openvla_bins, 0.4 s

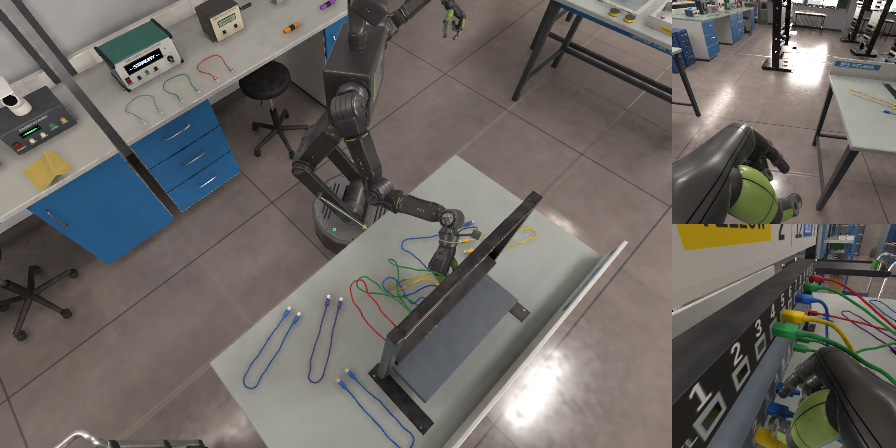R 387 202 1255, 41 81 43, -74 57 -36, 11, tips 13 29 123, 15 66 125, 7 44 64, -10 43 57, -22 41 52. L 493 -812 1624, -23 89 39, -91 -34 25, 14, tips 15 -26 124, 15 -67 125, 6 -44 74, -10 -40 66, -21 -39 60. Base. Camera 1322, -6 -49 -87

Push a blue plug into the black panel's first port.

98 88 122 132 134 124 37 129 129 128 129 127 129 127 127 132 128 127 132 129 126 132 128 128 128 128 128 128 38 128 128 128 128 128 128 128 128 128 128 128 128 128 128 128 128 128 128
